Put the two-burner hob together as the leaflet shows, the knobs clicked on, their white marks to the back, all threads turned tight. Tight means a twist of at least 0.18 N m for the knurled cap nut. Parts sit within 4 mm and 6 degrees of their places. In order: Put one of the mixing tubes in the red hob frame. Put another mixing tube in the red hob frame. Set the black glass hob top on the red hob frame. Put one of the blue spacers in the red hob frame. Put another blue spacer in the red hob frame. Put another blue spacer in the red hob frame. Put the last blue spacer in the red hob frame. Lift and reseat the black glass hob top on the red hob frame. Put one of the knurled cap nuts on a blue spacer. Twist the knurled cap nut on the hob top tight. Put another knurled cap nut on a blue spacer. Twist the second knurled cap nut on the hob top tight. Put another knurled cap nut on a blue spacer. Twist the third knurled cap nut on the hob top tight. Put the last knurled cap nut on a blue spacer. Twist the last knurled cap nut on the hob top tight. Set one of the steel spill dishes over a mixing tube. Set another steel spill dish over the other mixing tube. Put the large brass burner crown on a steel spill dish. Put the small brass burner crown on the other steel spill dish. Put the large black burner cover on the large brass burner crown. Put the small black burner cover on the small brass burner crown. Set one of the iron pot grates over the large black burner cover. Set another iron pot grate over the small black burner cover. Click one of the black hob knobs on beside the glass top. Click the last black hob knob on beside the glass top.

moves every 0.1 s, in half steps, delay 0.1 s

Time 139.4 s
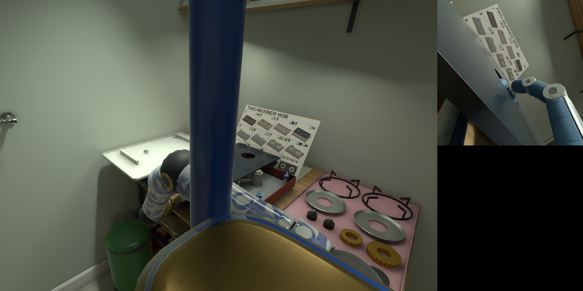C522 R494608439567470568550452428008t500487645i510506644m490506644e483561356

R498488499520498480500t500496502e485544494
R500486500524498478500t500496502e485548489
R498486499524500478500t500498502e485554487
R498486499520500482500i501501501m499503501e490544490
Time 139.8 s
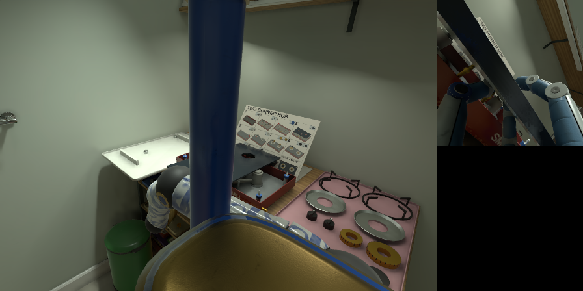C522 R494606439561452563544454423020t500480647i516509646m485503645e480572354

R498484499518498489500t500502500i499500500m501505501
R503486500514498491500t500508496i493496497m507506499e497524498
R503492500t500511495i491494496m507509500
Rt500512495i491493496m507510500
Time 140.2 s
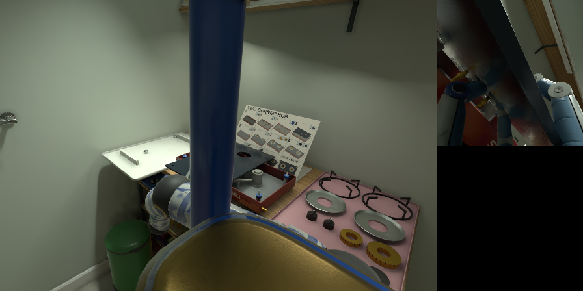C522 R493605439559448562543455422022t500476648i515510646m486496643e479574353

R501494498511500495500t500514495i490492495m509509499
Rt500519492i486489492m515505495
Rt500527487i478485486m524500488
R501492498512500494500t500530484i478485485m527498484
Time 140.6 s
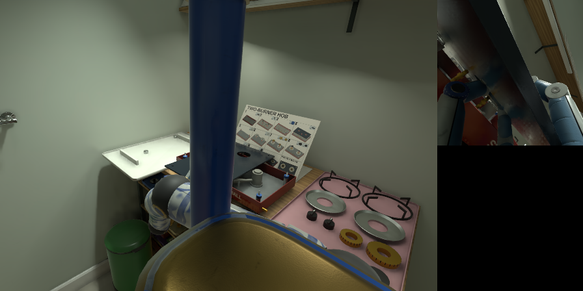C522 R493605439559448562543455422009t500478647i504502639m489495641e479573353

R503482500515500489500i485490491
R503470500521500485500t500529485i494495498m524498487e497528498
R502454497522500486500i498497500e493518490
R501442496e494498491
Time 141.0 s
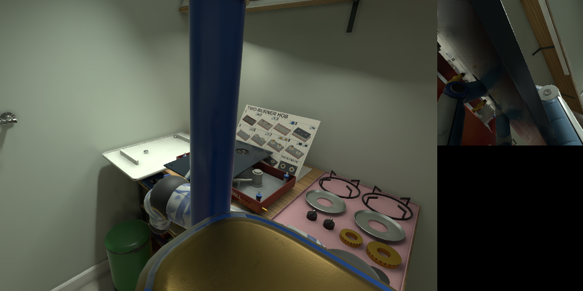C522 R493599438557444560542456420008t500479646i502500639m490491639e477573350

R502426497515500493500i496495498m523503490e497470490
R502422497510502497500
R500432493510502497500
R501452496t499529484i495494496m522503491
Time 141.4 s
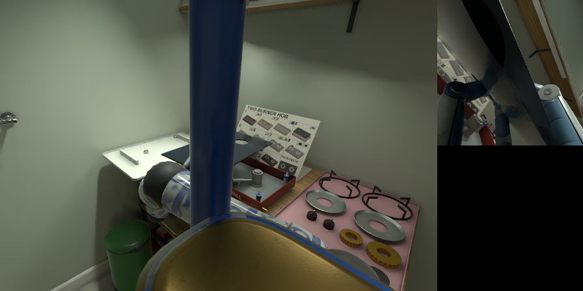C522 R492587438558447562543455421009t500479646i503500640m490490639e477560347

R501470498514500495500
hold
Rt499529484i496495498
hold
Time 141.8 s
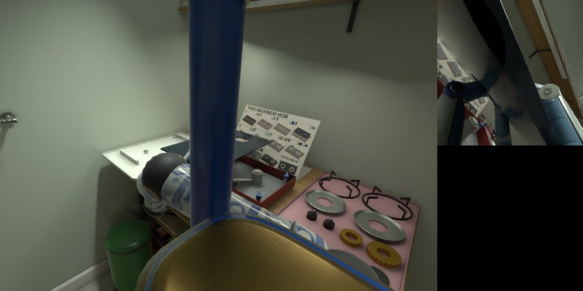C522 R492585438559449562543455422010t500480646i504499639m490490639e477557346

R503490500520502490500
R504490498524502488500t499530484m522502490
R508486499518496489500t499530483
R516478499509490491500t499530483i495494497m521502490
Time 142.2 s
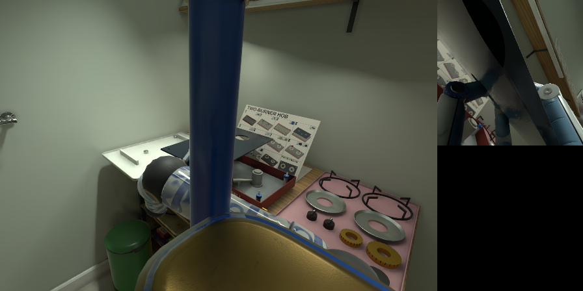C522 R492584437558445561543457421010t500480646i504499640m490490639e477558346

R523472499504482495500t499530483
R528464498500474497500t498530483i496495497e515434483
R535460496498472496500t498530483e527420487
R540460497500470497500t500528486i482494486m524502488
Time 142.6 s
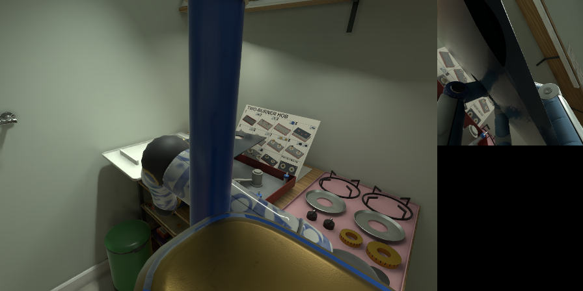C522 R497579437546454576558450435011t500480646i505498640m490490639e481541342

R542462501504468498500
R543458502508468496500i485494489
R548458502510466497500i495495498m525503488
R551462505510466497500i499495500
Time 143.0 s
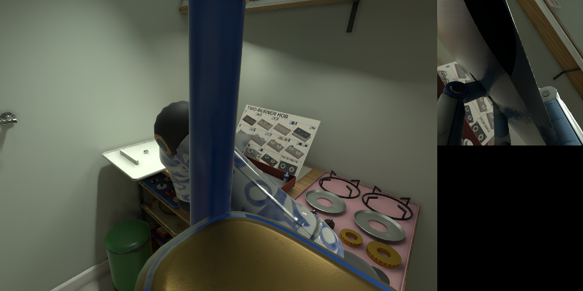C522 R506572438524461589573447457010t500480646i497499635m489488638e489527339

R553466509510466497500
R553470512510466500500i496494497m525504488
R555470513510466500500i493494495
R555470516510464500500
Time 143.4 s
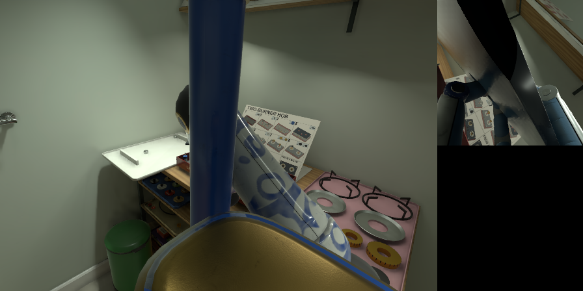C522 R517568440499465594581445480009t500480646i500498637m490488638e498520342

R559470518510464500500
R559470521509464501500t499528485i494494496
R561470522510466503500
R561468525510466503500
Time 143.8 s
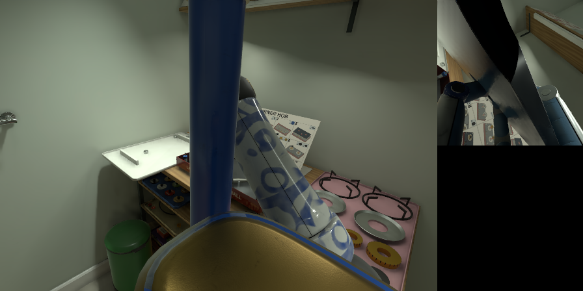C522 R529564444473470592582444505010t500480646i500497638m490488638e508519351

R562468527509464501500
R562468527509464501500t499528485i495494496
R559470528509464504500
R555470530509466504500
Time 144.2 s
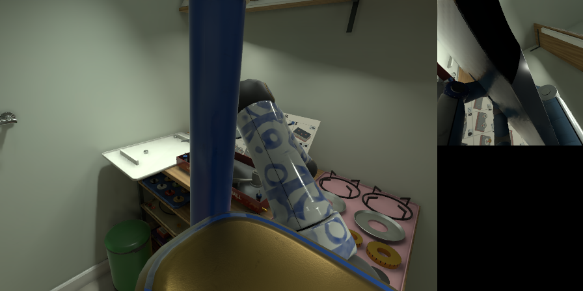C522 R543559451446475580575442533010t500480646i501497638m490488638e521524363

R546474526509472504500
R534480517508480506500
R520484510509488509500t499529484i496495496
hold
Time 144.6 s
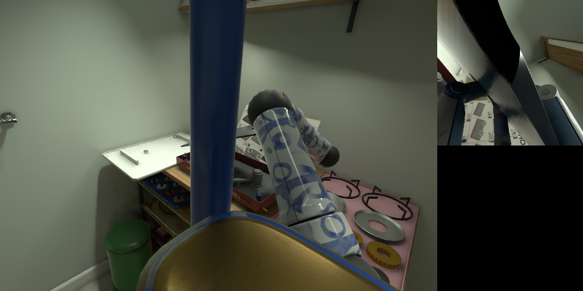C522 R550557454435478572568441543010t500480646i501497638m490488638e531528370

hold
Rt499529484i496495497
R498490499510500517500
R498490499510500520500
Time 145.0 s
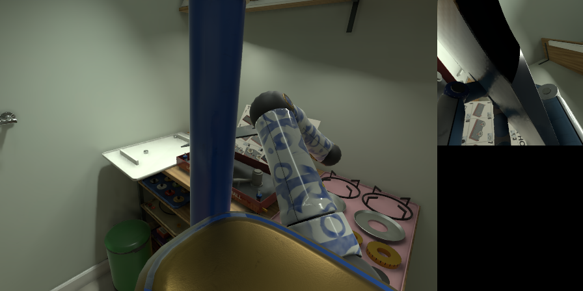C522 R550557454435477572569441543011t500480646i502496638m490488638e531529371

R498490499510500520500
hold
hold
R498506499e513498499
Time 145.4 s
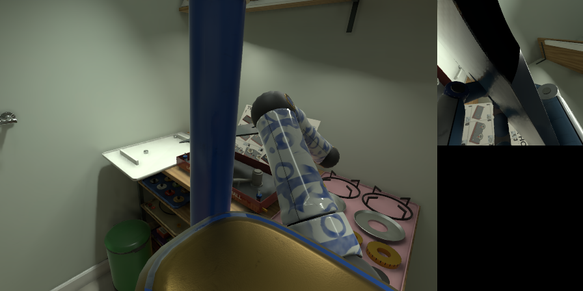C522 R550557454436474572571443543010t500480646i502496638m491488638e532529371

R497522500508502516500t499529484i496495498e523498502
R497528500e524500505
R497526500508500513500t500527486i485497490m523504489e525502506
R497526500508500513500e525502506
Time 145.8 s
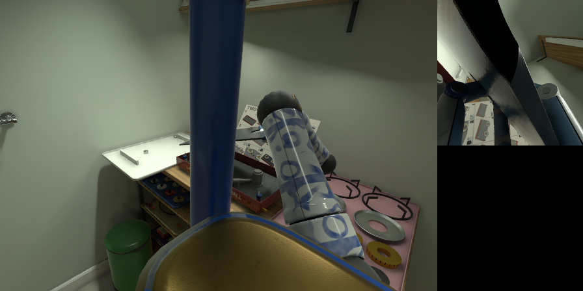C522 R550564455438473573572445541010t500480646i502497638m490488638e537528371

R496526499507500515500e524504508
R497524500i491495494e525504506
R498520499508500513500i494495496e525504506
R498508499
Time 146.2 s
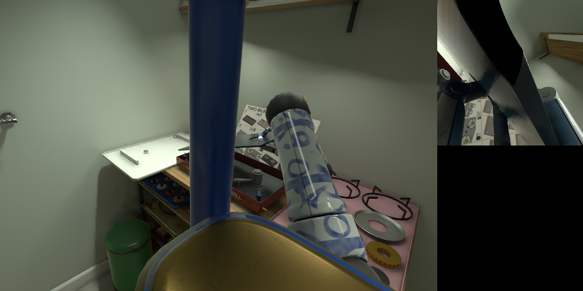C522 R549571455439473574574446541010t500481645i496499635m490487638e542529372

hold
hold
Rt500525488i493494495m525505488
hold
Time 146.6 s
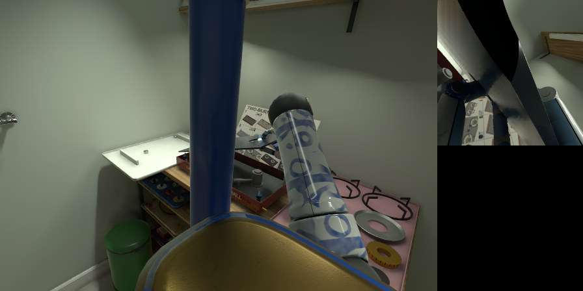C522 R549571455439473574573446541009t500483644i497498635m490487638e542529373

hold
R497490498
R498488496
R498488496
hold
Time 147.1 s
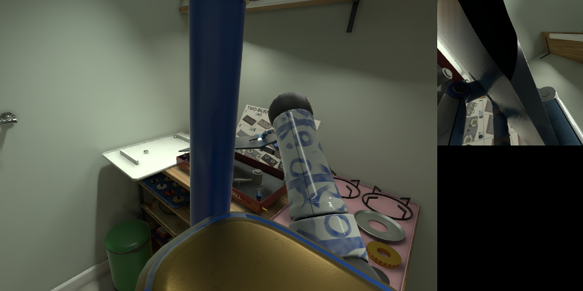C522 R549571455439473574573446541009t500482645i497498635m490487638e542529372

hold
R498496499
R498502499511500513500e513502502
R498506499m526506487
R500504497e516504505
